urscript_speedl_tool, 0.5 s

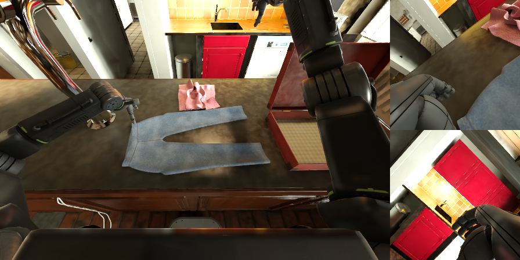R 235 124 657, 0 86 51, 1 -51 86, 57, tips 13 4 104, 18 74 105, 3 74 105, -10 75 102, -23 76 91. L -283 438 432, 5 100 -2, 23 -3 -97, 81, tips 13 10 103, 18 -89 104, 3 -90 105, -11 -90 102, -24 -88 86. Base. Head 0 52. Camera 551, 0 79 61, 100 0 0

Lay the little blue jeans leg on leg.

speedl(in_tool([0.000, 0.000, 0.000, 0.00, 0.00, 0.00]), a=5) # right
rq_move(74) # right
set_thumb([0.000, 0.000, 0.000]) # right
set_index([0.000, 0.000, 0.000]) # right
set_middle([0.000, 0.000, 0.000]) # right
set_ring([0.000, 0.000, 0.000]) # right
set_little([0.000, 0.000, 0.000]) # right
speedl(in_tool([0.027, -0.006, -0.009, 0.03, -0.05, 0.05]), a=5) # left
rq_move(0) # left
set_thumb([0.000, 0.000, 0.000]) # left
set_index([0.000, 0.000, 0.000]) # left
set_middle([0.000, 0.000, 0.000]) # left
set_ring([0.000, 0.000, 0.000]) # left
set_little([0.000, 0.000, 0.000]) # left
set_base([0.000, 0.000, 0.000])
set_head([0.00, 0.00])
